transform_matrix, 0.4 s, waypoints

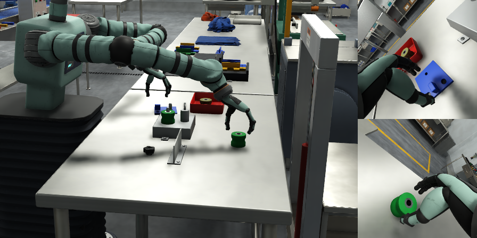R 735 -231 58, 0 0 -100, 97 -24 0, 60, tips 13 3 104, 20 75 105, 5 76 106. L 405 93 73, 0 0 -100, -98 -19 0, 59, tips 13 -3 105, 20 -75 106, 5 -75 106. Base. Camera 777 -1846 603, -14 94 -31, 99 15 1
right matrix: 0.244 0.970 0.001 0.735 0.970 -0.244 -0.002 -0.231 -0.002 0.002 -1.000 0.058; gripper: 0.060; thumb: 0.013 0.003 0.104; index: 0.020 0.075 0.105; middle: 0.005 0.076 0.106
left matrix: 0.188 -0.982 -0.001 0.405 -0.982 -0.188 0.001 0.093 -0.001 0.001 -1.000 0.073; gripper: 0.059; thumb: 0.013 -0.003 0.105; index: 0.020 -0.075 0.106; middle: 0.005 -0.075 0.106
base: 0.000 0.000 0.000

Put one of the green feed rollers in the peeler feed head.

right matrix: 0.245 0.970 0.003 0.735 0.970 -0.245 -0.003 -0.233 -0.002 0.004 -1.000 0.026; thumb: 0.013 0.002 0.104; middle: 0.005 0.075 0.106
left matrix: 0.188 -0.982 -0.001 0.405 -0.982 -0.188 0.001 0.092 -0.002 0.001 -1.000 0.072; index: 0.020 -0.074 0.105; middle: 0.005 -0.074 0.106
